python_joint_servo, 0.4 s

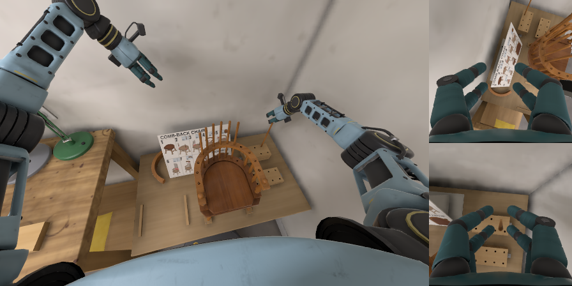R joints 57 48 -65 54 77 -49 81, 651 -411 326, 47 9 -88, 18 -98 -1, 20, tips 19 -18 131, 19 18 131, -19 18 131, -19 -18 131. L joints 93 26 -70 51 98 -88 48, 646 140 616, 17 -45 -88, -93 -37 0, 42, tips 18 29 131, 19 -29 131, -19 -29 131, -19 29 131. Torso joints 806. Base. Head -8 54. Camera 127 -11 895, 57 -8 -81, -14 -99 0
right.servo_j([1.002, 0.829, -1.128, 0.939, 1.348, -0.861, 1.410])
right.gripper.move(0.020)
right.move_thumb(0.019, -0.018, 0.131)
right.move_index(0.019, 0.018, 0.131)
right.move_middle(-0.019, 0.018, 0.131)
right.move_ring(-0.019, -0.018, 0.131)
left.servo_j([1.629, 0.450, -1.213, 0.894, 1.708, -1.530, 0.844])
left.gripper.move(0.042)
left.move_thumb(0.018, 0.029, 0.131)
left.move_index(0.019, -0.029, 0.131)
left.move_middle(-0.019, -0.029, 0.131)
left.move_ring(-0.019, 0.029, 0.131)
torso.move(0.806)
base.move(0.000, 0.000, 0.000)
head.move(-0.139, 0.948)

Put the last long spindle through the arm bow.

right.servo_j([0.978, 0.788, -1.123, 0.871, 1.354, -0.827, 1.375])
right.move_middle(-0.019, 0.018, 0.132)
left.servo_j([1.629, 0.451, -1.213, 0.896, 1.708, -1.530, 0.845])
left.move_thumb(0.018, 0.030, 0.131)
left.move_index(0.019, -0.030, 0.131)
left.move_middle(-0.019, -0.030, 0.131)
